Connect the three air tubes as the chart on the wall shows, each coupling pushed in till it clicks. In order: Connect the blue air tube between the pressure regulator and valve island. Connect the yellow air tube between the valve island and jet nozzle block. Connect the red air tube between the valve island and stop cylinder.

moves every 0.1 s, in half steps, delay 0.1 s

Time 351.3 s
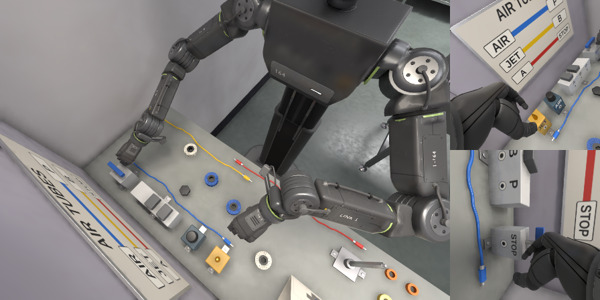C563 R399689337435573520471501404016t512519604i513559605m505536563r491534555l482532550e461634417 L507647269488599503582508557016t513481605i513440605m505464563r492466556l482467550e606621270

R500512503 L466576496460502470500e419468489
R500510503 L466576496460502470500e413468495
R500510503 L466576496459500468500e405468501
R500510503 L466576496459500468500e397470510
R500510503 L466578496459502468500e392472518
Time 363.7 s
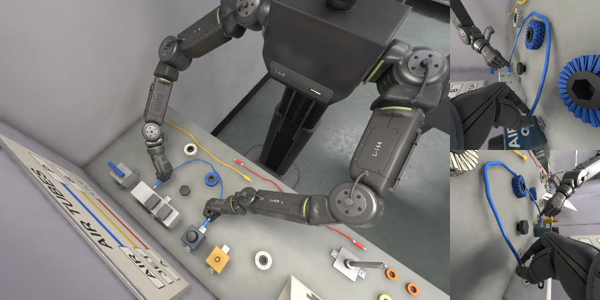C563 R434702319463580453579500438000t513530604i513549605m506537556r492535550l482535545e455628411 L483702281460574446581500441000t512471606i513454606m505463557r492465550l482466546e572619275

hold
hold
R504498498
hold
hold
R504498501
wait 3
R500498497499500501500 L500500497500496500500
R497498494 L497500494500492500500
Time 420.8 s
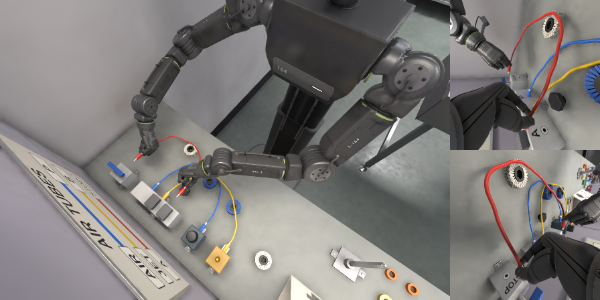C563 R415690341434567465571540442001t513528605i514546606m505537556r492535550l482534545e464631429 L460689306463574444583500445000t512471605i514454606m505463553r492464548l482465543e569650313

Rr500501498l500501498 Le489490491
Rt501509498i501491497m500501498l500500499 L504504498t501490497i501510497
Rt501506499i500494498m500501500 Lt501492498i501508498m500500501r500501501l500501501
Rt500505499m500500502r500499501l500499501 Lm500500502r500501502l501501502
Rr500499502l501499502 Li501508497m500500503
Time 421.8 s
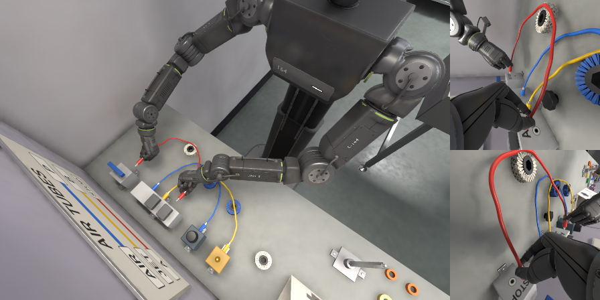C563 R414695340434567465571540442001t512528605i514546606m505537556r492535550l482534545e465634425 L459694305463574444583500445001t512473606i514456606m505463556r492465550l482466545e568649311

R503498500
hold
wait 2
Lt505490498i501507498m500501501r500500501l500500501
hold
hold
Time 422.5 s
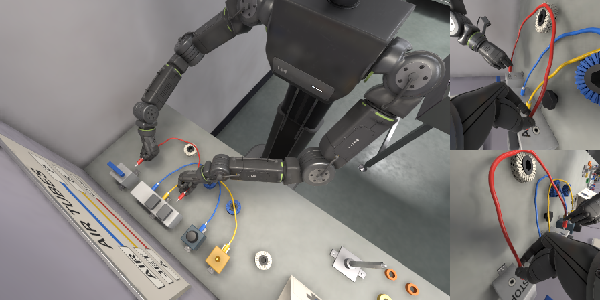C563 R414695339434567465571540442001t512528605i514546606m505537556r492535550l482534545e465634425 L460694305463574444583500445001t512473606i514456606m505463556r492465550l482466545e568649311

hold
hold
Lt501490497
hold
hold
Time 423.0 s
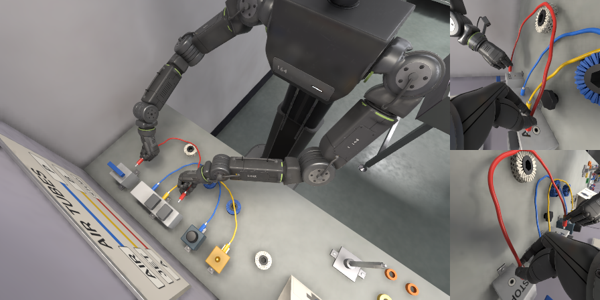C563 R414695339434567465571540442001t512528605i514546606m505537556r492535550l482534545e465634425 L460694305463574444583500445001t515473606i514456606m505464557r492465551l482466546e568649311

hold
R494510501499502502500 L501514498500506500500
R486524501499504502500 L498528493499512502500
R480534502 L496538489496514502500
R479536501500504503500 L495538488496516502500
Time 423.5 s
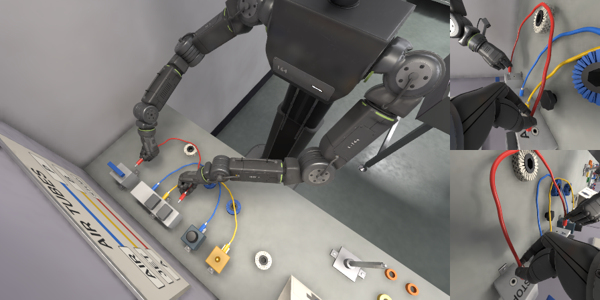C563 R413697339433566465570540441001t512528605i514546606m505537556r492535550l482534545e466635424 L459696304462574445582500443001t515473606i514456606m505464557r492465551l482466546e567648310

R481528495 L493528486
R485518493 L494518485499508502500
R492508494500502500500 L496506489
hold
R501498498
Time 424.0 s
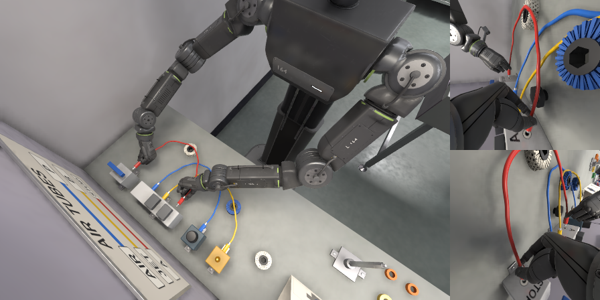C563 R409703339432565467569541440001t512528605i514546606m505537556r492535550l482534545e466637419 L457702301457573446577500437001t515473606i514456606m505464557r492465551l482466546e564645308

hold
hold
R501498496499498502500 L500498497499502502500
R499498494496496502500 L498498496496502505500
R496498492 L496498492e488488493
R495498491 L495498491e485484490
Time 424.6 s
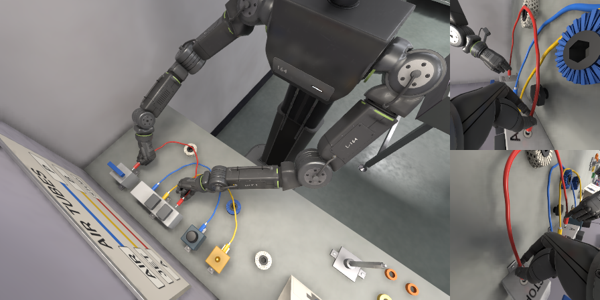C563 R408703338432565465569540440001t512528605i514546606m505537556r492535550l482534545e466637418 L456702301455571446577500436001t515473606i514456606m505464557r492465551l482466546e563644307

R493496489500496500500 L493498489499502502500e481480485
R492496488504492498500 L493498489e480478486
R492496488505488497500 L495498491500502500500
R492496488505486497500t500507498m500500501r500500501l500500501 L495496488500502500500
R493496489504488498500t500508498i501493498
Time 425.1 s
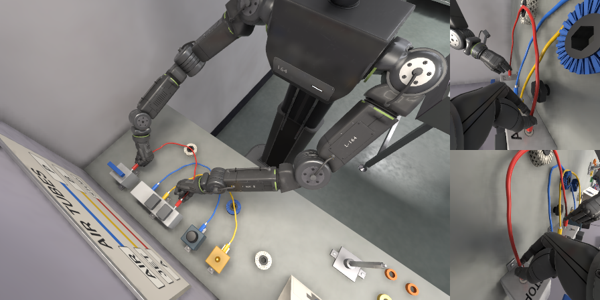C563 R407703336435566463573540444001t514528605i514546606m505537556r492535550l482534545e466637414 L455702299454571446576500435001t516473606i514456606m505464557r492465551l482466546e561641305

Rt500509497i501492497m500500499r499500500l500500499
Rt499510497i501491497r500501499
Ri501490497m500500498r500501498
Rt499511497m500500498r500501498l500501499 Lt497490497
Ri501490496r500501498l500501499
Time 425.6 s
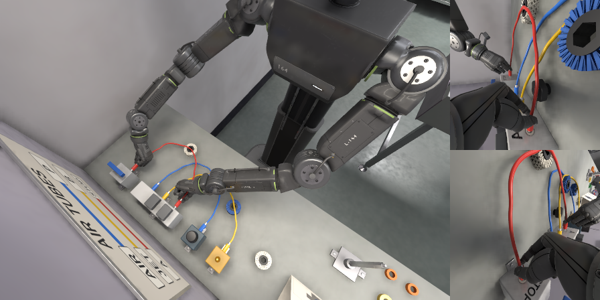C563 R406702336437567461575541448000t514528605i514545606m505537555r492536549l482534545e465636411 L454701299454571446576500435001t517473606i514456606m505464557r492465551l482466546e559640304

Rt500512497i502489496m500501498l500501499
R499496494 Li501505498
Rt500516495i502484494 L502500494499502502500t497491498i501506498m500500505r500501504l500501504
R499498492t500520492i502480491 L505502491495508503500t497487496i502511496m500500503r500501503l500501502
R498498490499502502500i501479490 L506502489495508503500t498482494i503516494m500499499r500500499l500500499
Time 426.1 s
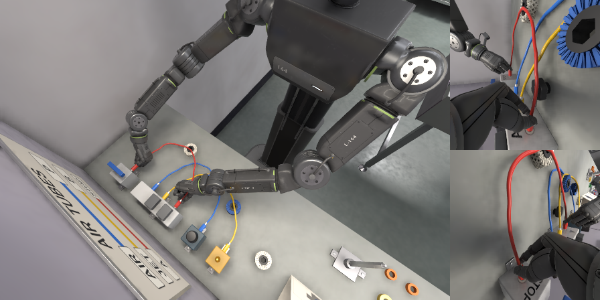C563 R406702335437567461575541448000t516529605i518545606m505538553r492536548l482535543e465636411 L454702298453570447575500434001t516473606i514456606m505464560r492466553l482467548e559640304

R496498489t499521492l500500499 L503502487495506503500t498479492i503518492m500500497
R493498486r500500499 L497502485t499477491i504519491
R490496484 L494502482t499477491i504520491m500500497r499500498l501499498
R488498483 L492502481r499500498
R487498481 L491502480500500500500m500500497r500500498l500499498
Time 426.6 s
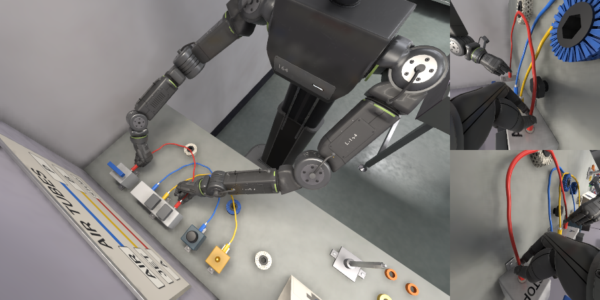C563 R406702335437567462575541447000t515529605i514545606m505538553r492536547l481535543e465637410 L455702298450568446573499432000t516472605i514456606m505463556r492465550l482466545e559639303

R485500480 L489504478m500500498r500499498l500500498
R484500479 L489504475
R482500478 L489506473
R481500476 L489506470m500499499r500499499l500499499
R482498475 L489506473
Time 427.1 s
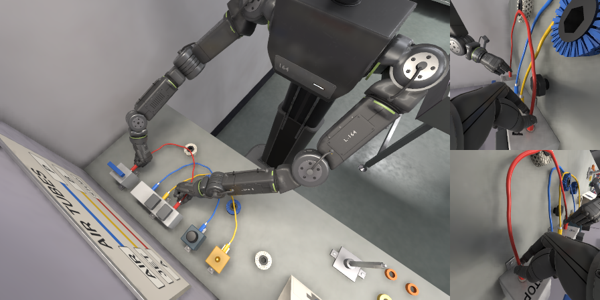C563 R406703335437568462575541448000t515529605i514545606m505538553r492536547l481535542e465636408 L454702297450568447573500431000t517472605i514456606m505463554r492464548l482466543e556636303

hold
L492504475
hold
hold
hold
R489500488 L497504482
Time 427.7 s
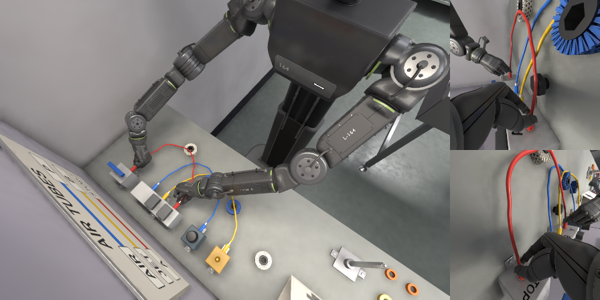C563 R405702334437567462575541448000t515529605i514546606m505538553r492536547l481535542e464636406 L453702297450568447573500431000t518471605i514456606m505462553r492464547l482465542e555635303

R494500492 L501504486
R497500497 L506504492
R502500501500500500500 L511504496
R505500507 L513504500497500500500
R508500509 L515502504
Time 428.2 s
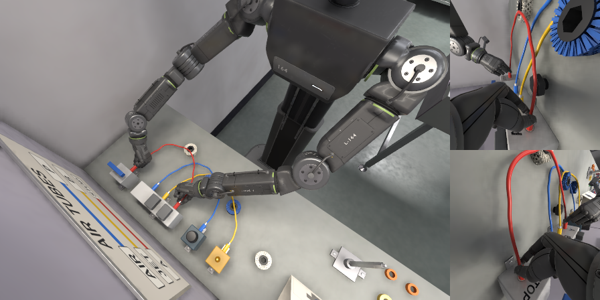C563 R406702334437567462575540448000t515529605i514545606m505538553r492536547l481535542e464636409 L454702297450568447573500431000t516471605i514455606m505462553r492464547l482465542e558638303

hold
R508498506 L513500503500500500500
L510498503
hold
hold
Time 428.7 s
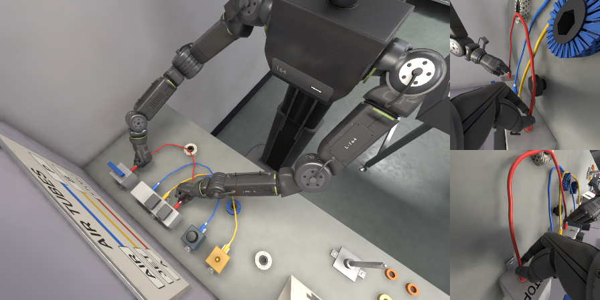C563 R406703335437567462575540448000t513529605i514545606m505538553r492536547l481535542e465637411 L455703297450568447572500431000t514471605i514455606m505462553r492464547l482465542e561640302

Rt502520492i504480491 L509498502t501479492
R505498504t501513495i502487495m500499502r500499501l500500501 L507498501t500486495i502514494m500500502r500501501l500500501
Rt500500499i500502499m500500505r500499503l501498505 Lt499500499i500498499m500500505r500501502l501502504
R505496504t500491499i499513499m500499508r500497506l500499505 L507494504t499509499i499487499m500501508r500502507l501502506
R509488508t501489500i499514499r500498507l501499505 L514480511t499511500i499486499
R512478510i499512499m500500504l500499503 L518464520t499510500i499488499l500501503
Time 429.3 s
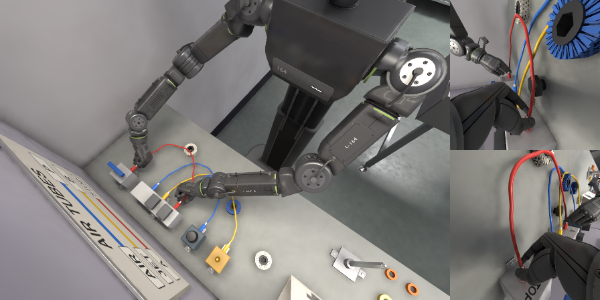C563 R406703335437567462575540447007t512525604i513552605m505537559r492534552l482534547e465637411 L455702297450568447572499431007t513475604i513448605m506463560r492466552l482467547e561640303

R514470514t501496500i500505500l501499502 L526444529t500504500i500495500m500500502r500500502
R516464516t500499500i500501500l500500501 L532430537i500499500l500500501
R518458520 L540416546r500500501l500500501
R522454523 L549410554i500501500
R523448529 L563416559
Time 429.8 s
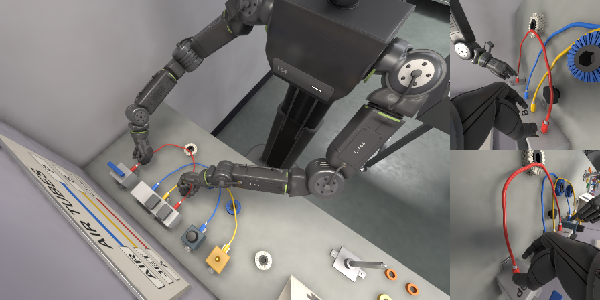C563 R408697338437567462575541447017t513519604i513560605m505537562r492533555l482533550e464635418 L460690304450568447572499431017t512481604i513440605m506463562r492466555l482467550e569643299

R527444533 L576428565
R529442534 L592454568
R530442533 L603474567
R529444531 L611494563
R526450529 L612504562
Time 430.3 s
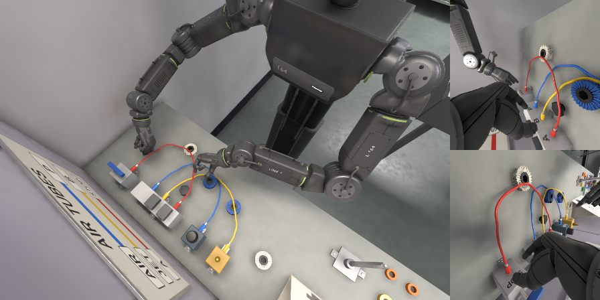C563 R413686345437567462575541447017t513518604i513560605m505537562r492533555l482533550e463629430 L477679317450568447572499431017t512481604i513440605m506463562r492466555l482467550e583649299

R525456526 L606508557
R522466523 L596510553
R521476522 L580508545
R519486521 L562506535e548506511
R514492514 L537504521
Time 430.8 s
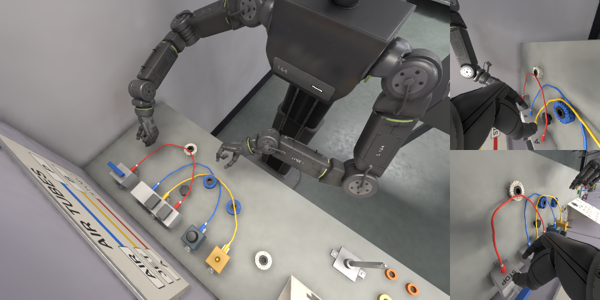C563 R418678350437567462575541447017t513518604i513560605m505537562r492533555l482533550e463623439 L496680328450568447572499431017t512481604i513440605m506463562r492466555l482467550e600654303

L521502509
hold
hold
hold
hold
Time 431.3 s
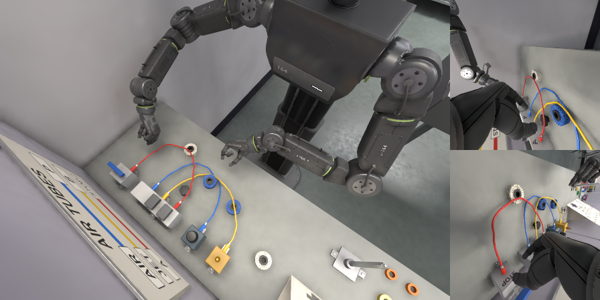C563 R419678351437567462575540447017t513518604i513560605m505537562r492533555l482533550e463621441 L500681330450568447572499431017t512481604i513440605m506463562r492466555l482467550e604654304

R504498501
hold
hold
hold
hold
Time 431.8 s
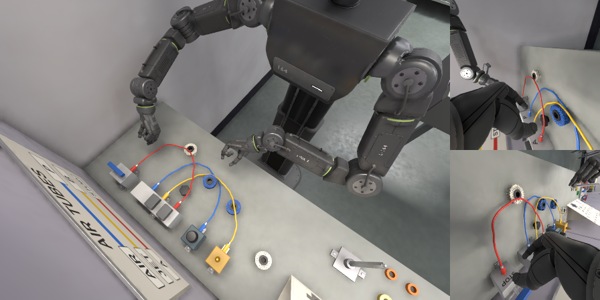C563 R419678351437567462575540447017t513518604i513560605m505537562r492533555l482533550e463621441 L500681330450568447572499431017t512481604i513440605m506463562r492466555l482467550e604654304

hold
hold
hold
hold
hold
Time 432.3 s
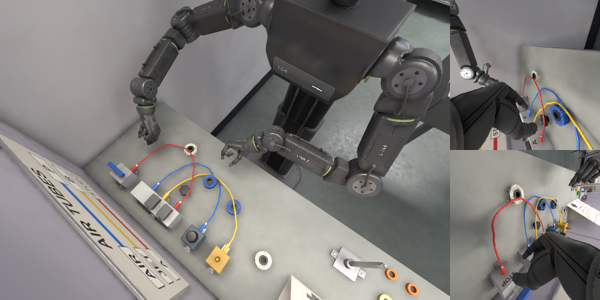C563 R419678351437567462575540447017t513518604i513560605m505537562r492533555l482533550e463621441 L500681330450568447572499431017t512481604i513440605m506463562r492466555l482467550e604654304

done
